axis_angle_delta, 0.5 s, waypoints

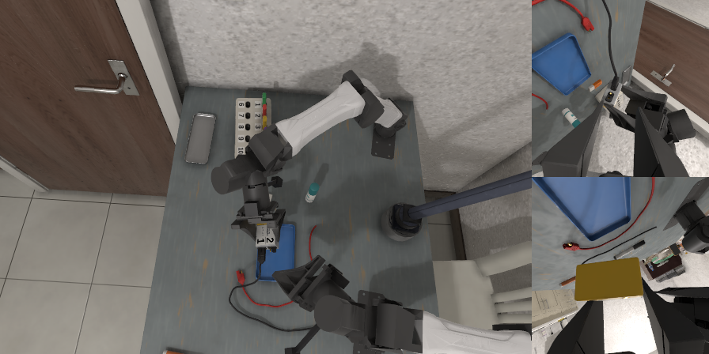R 357 144 135, -29 78 -55, -94 -14 30, 51. L 307 242 190, 65 -56 -51, 58 -7 81, 44. Camera 351 350 988, 4 -39 -92, -98 -19 4

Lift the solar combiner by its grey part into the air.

right position: -4.0 0.4 3.6; rotation: 0.10 0.90 -0.43 9.4; gripper: 4.1
left position: 0.1 -2.8 0.0; rotation: 0.15 -0.52 -0.84 7.9
